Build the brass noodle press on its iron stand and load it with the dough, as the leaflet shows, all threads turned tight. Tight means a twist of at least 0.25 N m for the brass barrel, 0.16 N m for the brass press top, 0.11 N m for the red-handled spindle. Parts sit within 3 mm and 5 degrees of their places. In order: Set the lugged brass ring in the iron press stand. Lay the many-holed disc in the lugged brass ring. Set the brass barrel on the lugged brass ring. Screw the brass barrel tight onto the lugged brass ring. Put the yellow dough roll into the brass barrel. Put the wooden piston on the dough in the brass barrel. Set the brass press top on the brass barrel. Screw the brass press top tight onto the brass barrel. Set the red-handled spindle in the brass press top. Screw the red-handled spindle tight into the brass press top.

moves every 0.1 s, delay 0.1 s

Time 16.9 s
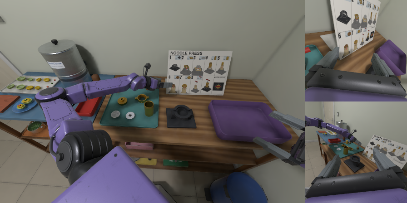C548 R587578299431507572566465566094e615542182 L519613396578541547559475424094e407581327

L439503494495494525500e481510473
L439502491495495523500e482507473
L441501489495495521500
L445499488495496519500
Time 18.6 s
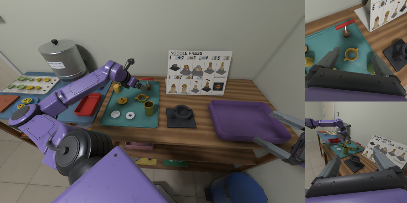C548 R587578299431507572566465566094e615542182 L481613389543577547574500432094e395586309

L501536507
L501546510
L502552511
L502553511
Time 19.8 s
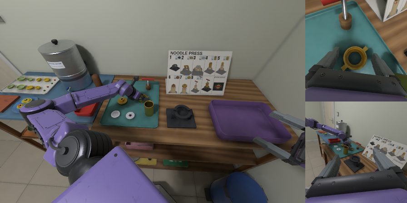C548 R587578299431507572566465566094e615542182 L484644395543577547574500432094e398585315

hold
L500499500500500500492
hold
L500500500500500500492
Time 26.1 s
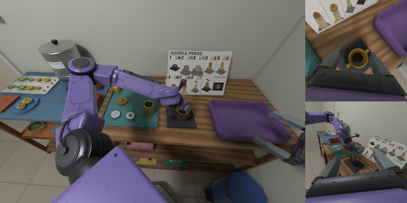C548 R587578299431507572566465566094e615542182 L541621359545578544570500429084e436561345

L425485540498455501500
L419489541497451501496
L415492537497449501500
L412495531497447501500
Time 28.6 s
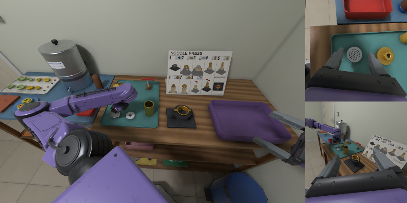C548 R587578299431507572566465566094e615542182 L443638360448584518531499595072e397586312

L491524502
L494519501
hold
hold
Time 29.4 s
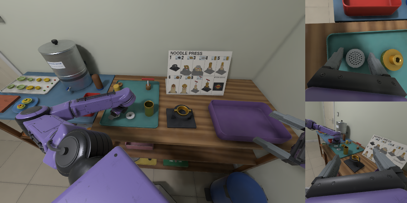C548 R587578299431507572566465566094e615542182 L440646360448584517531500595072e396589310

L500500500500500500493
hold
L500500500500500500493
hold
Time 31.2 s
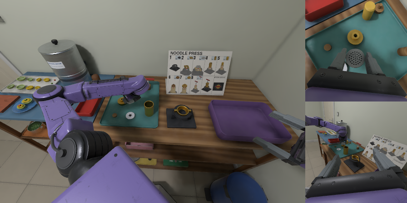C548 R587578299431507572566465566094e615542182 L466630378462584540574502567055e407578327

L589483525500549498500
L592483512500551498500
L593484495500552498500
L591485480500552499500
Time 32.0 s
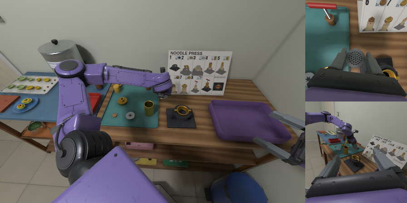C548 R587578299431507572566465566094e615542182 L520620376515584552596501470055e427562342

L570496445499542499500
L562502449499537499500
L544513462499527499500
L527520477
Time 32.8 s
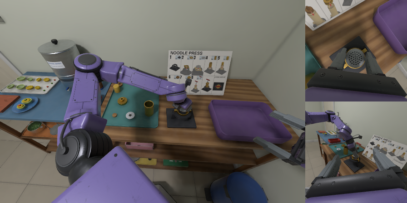C548 R587578299431507572566465566094e615542182 L546624356540584536567500426055e443558347

hold
hold
L500503500
L500506500
L500509500
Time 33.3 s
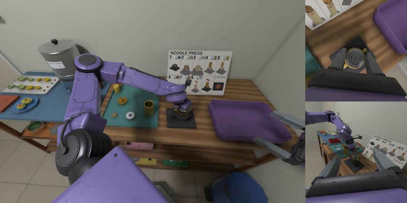C548 R587578299431507572566465566094e615542182 L546625356540584536567500426055e442559347

L500509500
hold
L500503500
hold
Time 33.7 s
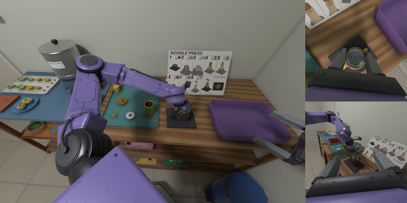C548 R587578299431507572566465566094e615542182 L546627356540584536567500426055e443559347

hold
hold
L500500500500500500510
L500500500500500500508
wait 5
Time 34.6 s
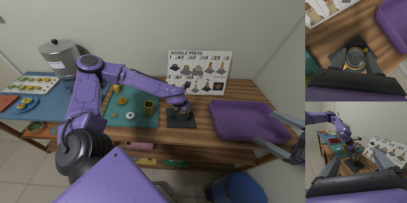C548 R587578299431507572566465566094e615542182 L546627356540584536567500426063e443560347

hold
hold
hold
L498487500500499500500
L494475501499496501500
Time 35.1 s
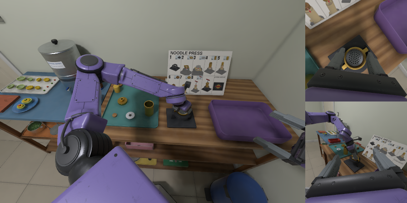C548 R587578299431507572566465566094e615542182 L546627356540584536567500426063e443560347

L479466504495485503500
L462467507490471506500
L445473510485459508500
L435480511481451509513
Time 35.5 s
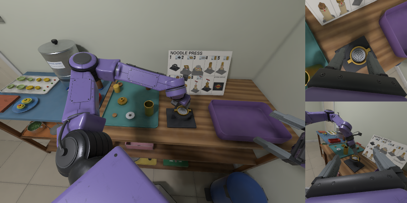C548 R587578299431507572566465566094e615542182 L539618358531587538579498439063e440557346

L430486511479447508500
L428490510478446506500
L429493509477445503500
L431496508477445500500
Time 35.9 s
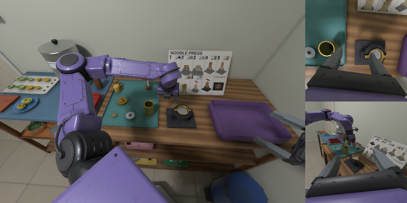C548 R587578299431507572566465566094e614542182 L518613361507596528599496489076e432556343

L436502507477447498500
L443508506480452497500
L458517504485465498500
L475523502491479499500
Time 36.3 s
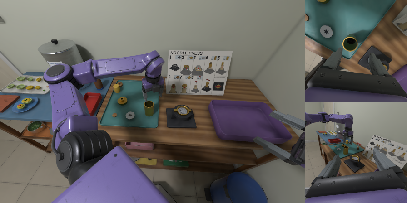C548 R587578299431507572566465566094e615542182 L499614364500600506590497543076e420564338

L488520501
hold
hold
L499502500
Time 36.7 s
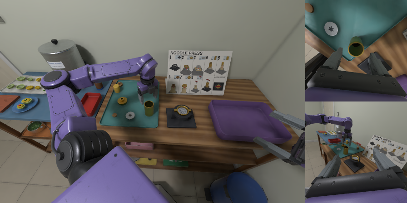C548 R587578299431507572566465566094e615542182 L495619364500600501584499554076e416568335

hold
hold
L501510499
L502520499499499500500
L501530499
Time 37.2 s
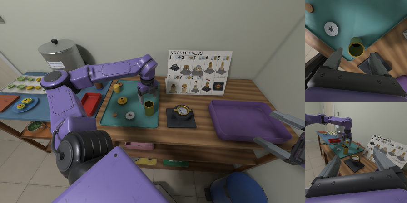C548 R587578299431507572566465566094e615542182 L495620364500600501584499554076e416568335

L501533499
L500532500
L500527500
L500519500
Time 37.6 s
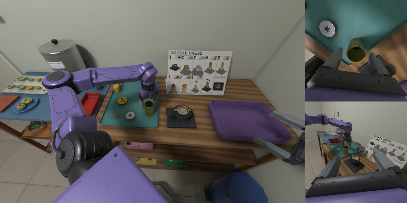C548 R587578299431507572566465566094e615542182 L495629364500600500584500555076e416569336

hold
hold
hold
hold
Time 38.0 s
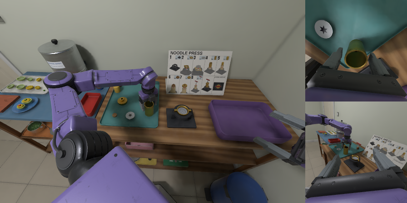C548 R587578299431507572566465566094e615542182 L495634364500600500584500555076e416570336

L500500499500500500460
L500500499500500500460
L500500500500500500460
L500500500500500500490
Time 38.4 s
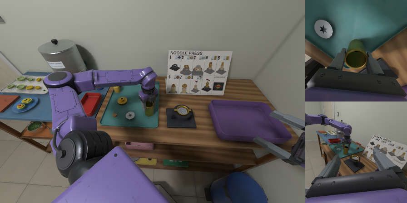C548 R587578299431507572566465566094e615542182 L495634364500600500584500555057e416570336

L500500500500500500490
L500500500500500500490
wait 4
L500489500
L503478501500499501500
L513463503500493500500
L527454506500486500500
L545452509501475500500e539470520
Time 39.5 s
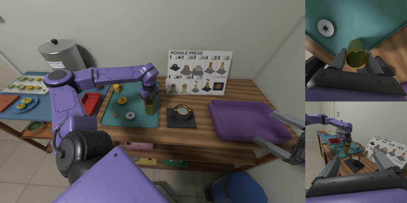C548 R587578299431507572566465566094e615542182 L497628364500600499582500558057e417568336

L560456511501467500500
L570461506501460500500
L576465498500457500500
L576468484500455500500
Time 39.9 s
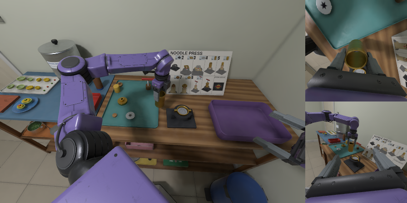C548 R587578299431507572566465566094e615542182 L514615367499600500557501582057e431559343

L573472472500455500500
L566481465501458499500
L557491464501463499500
L540504472500473499500
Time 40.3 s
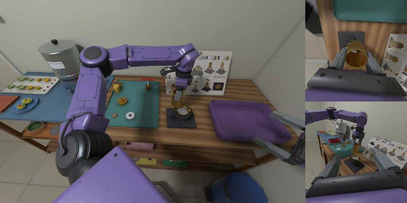C548 R587578299431507572566465566094e614542182 L536608360499600500515500599056e451552347

L523514483
L510514493
L502510498500497500500
hold
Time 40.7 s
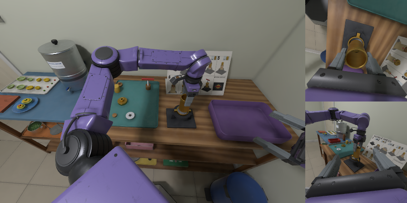C548 R587578299431507572566465566094e614542182 L544611354499600499496501600056e460552347

hold
hold
hold
L499500499500500502500
L499501498500500504500
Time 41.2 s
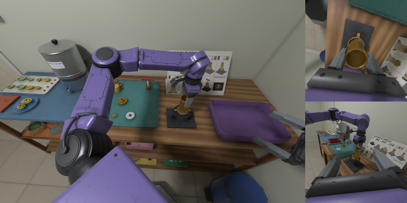C548 R587578299431507572566465566094e614542182 L544612355499600500496500600056e461553347

L499503498
L500504499
L500506500
L500506500
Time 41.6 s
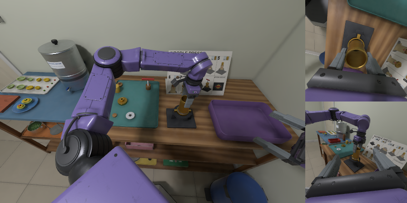C548 R587578299431507572566465566094e614542182 L544613354496600500496500600056e462553347

L499506500
L500506499
L500504500
hold
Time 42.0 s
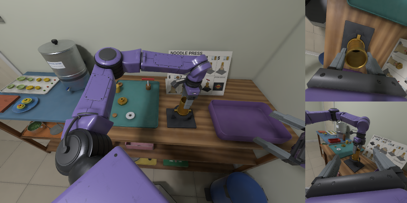C548 R587578299431507572566465566094e615542182 L544615354496600500496500600056e463554347

hold
hold
L500501500500524501500
L500501500500547501500
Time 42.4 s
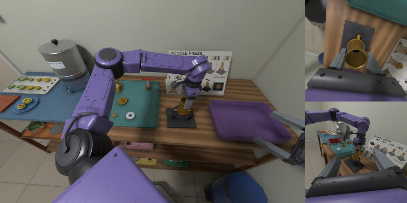C548 R587578299431507572566465566094e615542182 L544616354496600500496500600056e463554348

L500501500500566501500
L500501499500574501500
L500501499500577501500
L500501499500579500500
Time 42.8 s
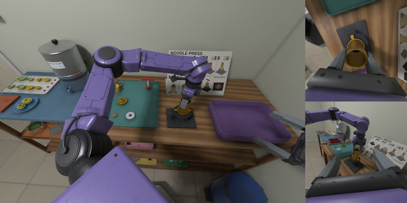C548 R587578299431507572566465566094e615542182 L544616354497600503558500581056e463552347

L500501499500579500500
L500501499501579500500
L500501499501579500500
L500501499500579500500
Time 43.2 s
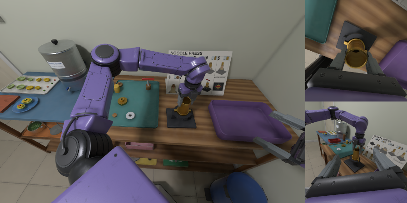C548 R587578299431507572566465566094e615542182 L544616354500600505599500511056e461550347

L500501499500579500500
L500501499500579500500
L499501499500580500500
L499500499501580500500
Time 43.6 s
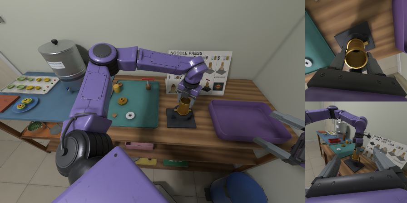C548 R587578299431507572566465566094e615542182 L544616354503600503575500434056e459549346

L499500499500579500500
L499500499500579500500
L499500499500579500500
L499500499500579500500
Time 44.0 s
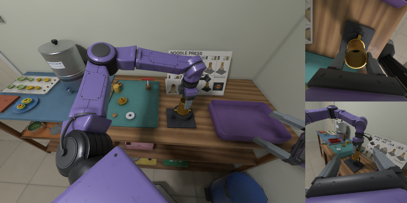C548 R587578299431507572566465566094e615542182 L544616354505600500500500400056e458549346

L499500500500579500500
L499500500500579500500
L499500500500579500500
L499500500500579500500
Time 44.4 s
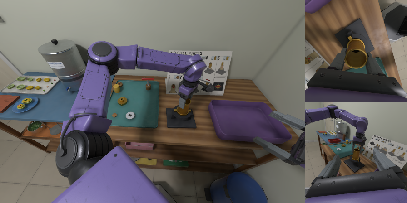C548 R587578299431507572566465566094e614542182 L544616354503600497426500433056e459548346

L499499500500579500500
L499499500500579500500
L500499500500580500500
L500499500500576500500
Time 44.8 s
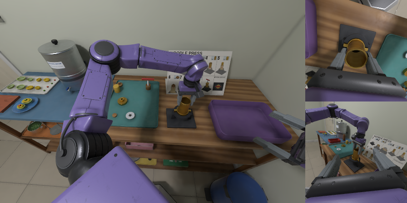C548 R587578299431507572566465566094e615542182 L543616354499600496401500510056e461547345

L500499500500556500500
L500499500500533500500
hold
hold
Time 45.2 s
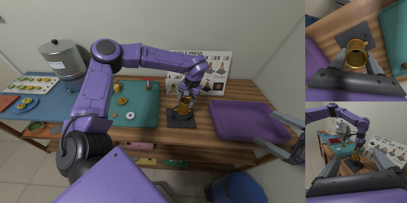C548 R587578299431507572566465566094e615542182 L543616354497600497422500563056e463546345

hold
hold
L500500500500500500510
hold
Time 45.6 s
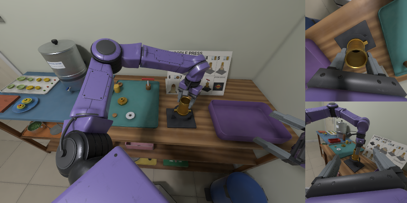C548 R587578299431507572566465566094e615542182 L543616354497600497424500565056e463546345

hold
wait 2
L500501500502500499500
L500501500503496497500
L500500500504476497500e493505502
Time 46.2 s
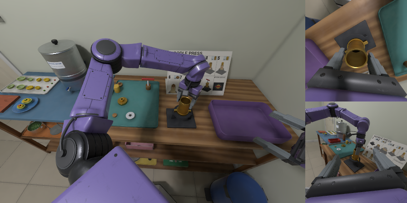C548 R587578299431507572566465566094e615542182 L544616354497600497424500565066e463546345

L500500500503452498500
L500500500501432499500
L500500500500422500500
L500500500500418500500
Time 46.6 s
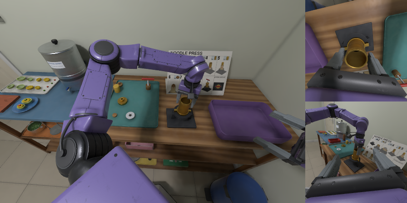C548 R587578299431507572566465566094e615542182 L544616354500600500405500532066e461547345

L500500500500417500500
L500500500500417500500
L500500500500417500500
L500500500500416500500
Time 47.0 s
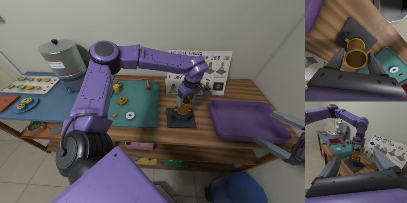C548 R587578299431507572566465566094e615542182 L544616354500600500414500448066e461547346

L500500500500416500500
L500500500500416500500
L500500499500417500500
L500500499501417500500
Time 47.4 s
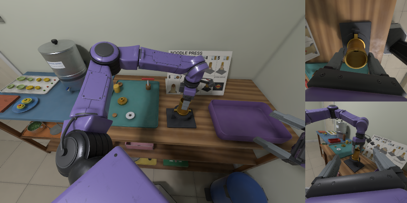C548 R587578299431507572566465566094e615542182 L544616354500600500486500401066e461548346

L500500500501416500500
L500500500501416500500e498508503
L500500500500416500500
L500500500500416500500
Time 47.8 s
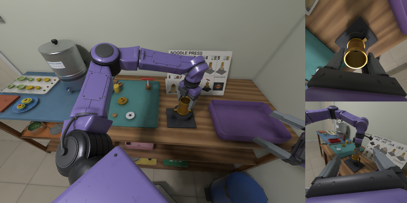C548 R587578299431507572566465566094e615542182 L544616354500600500568500427066e461550346

L500500500500416500500
L500500500500417500500
L500500500500417500500
L500500500500417500500
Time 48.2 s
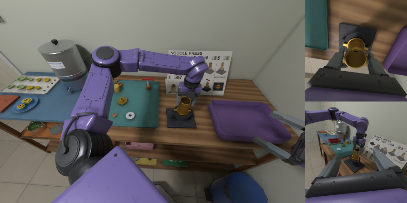C548 R587578299431507572566465566094e615542182 L544616354500600500600500496066e461552347

L500500500500420500500
L500500500500441500500
L499500500500465500500
hold
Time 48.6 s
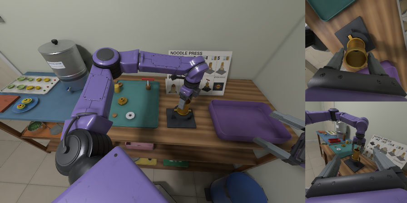C548 R587578299431507572566465566094e615542182 L544616354500600500563500578066e461554348

L499499500500494500500
hold
hold
hold
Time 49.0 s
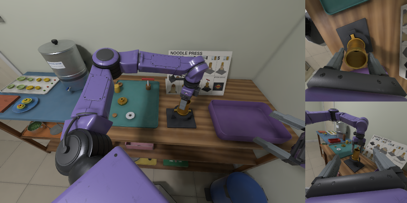C548 R587578299431507572566465566094e615542182 L544616354500600500551500586066e460554348

L500500500500500500460
L500500500500503500460
L500500499500524500460
L500500499500548500490
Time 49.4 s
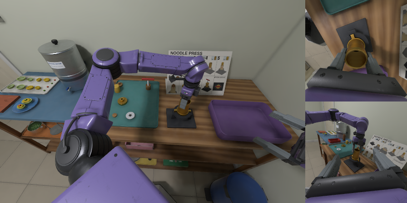C548 R587578299431507572566465566094e615542182 L544616354500600500552500586056e460554348

L500500499500568500490
L500500499500578500490
L500500500500582500500
L500500500500583500500
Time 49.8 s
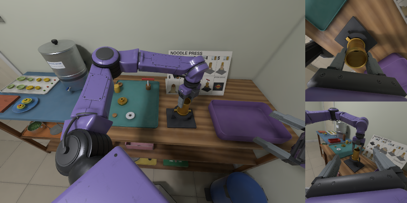C548 R587578299431507572566465566094e615542182 L544616354500600500590500543057e460553347

L500500500500584500500
L500500500500584500500
L500500500500584500500
L500500500500584500500
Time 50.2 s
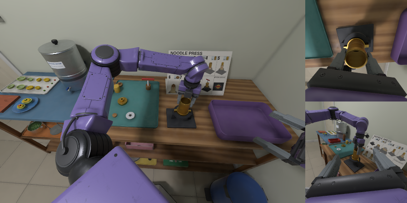C548 R587578299431507572566465566094e615542182 L544616354500600500591500458057e461551347

L500500499500584500500
L500500499500583500500
L500500499500583500500
L500500500500584500500
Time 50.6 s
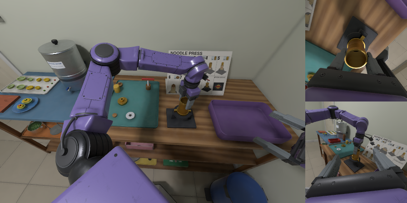C548 R587578299431507572566465566094e615542182 L544616354500600500524500403057e461549346

L500500500500584500500
L500500500500584500500
L500500500500584500500
L500500500500584500500
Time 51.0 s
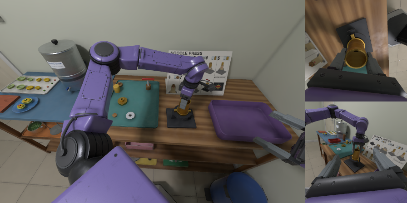C548 R587578299431507572566465566094e615542182 L544616354500600500440500420057e461548346

L500500500500584500500
L500500500500584500500
L500500500500584500500
L500500500500580500500
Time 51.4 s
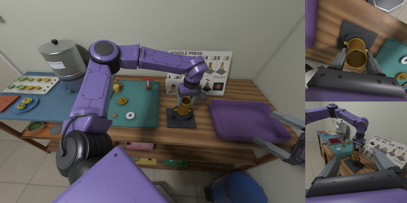C548 R587578299431507572566465566094e615542182 L544616354500600500400500497057e461547345

L500500500500559500500
L500500500500535500500
hold
hold
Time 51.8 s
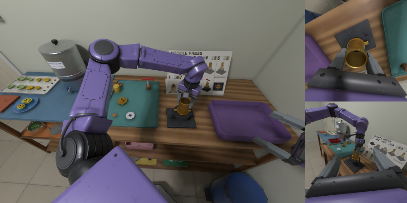C548 R587578299431507572566465566094e615542182 L544616354500600500421500561057e462546345

hold
hold
L500500500500476500510
L500500500500451500500e499505502
